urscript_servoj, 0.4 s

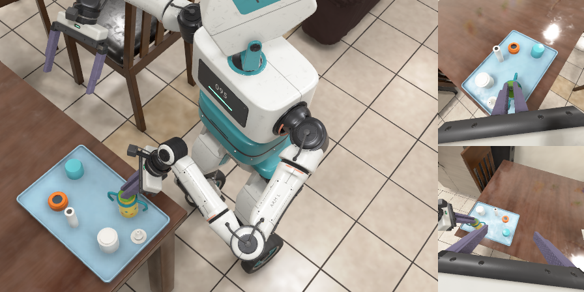R joints 78 72 -34 122 -85 98 27, 436 -293 377, 54 22 -81, 38 -93 0, 128. L joints 63 20 -73 117 -135 88 52, 449 -33 129, 43 -29 -85, -57 -82 0, 13. Torso joints 343. Base. Camera 771 626 1571, -38 -37 -85, -78 63 7
servoj([1.3673, 1.2587, -0.5943, 2.1377, -1.4874, 1.7045, 0.4709]) # right
rq_move(0) # right
servoj([1.1059, 0.3556, -1.2751, 2.0417, -2.3625, 1.5377, 0.9063]) # left
rq_move(229) # left
set_torso([0.343])
set_base([0.000, 0.000, 0.0000])

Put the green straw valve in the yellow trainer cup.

rq_move(196) # left
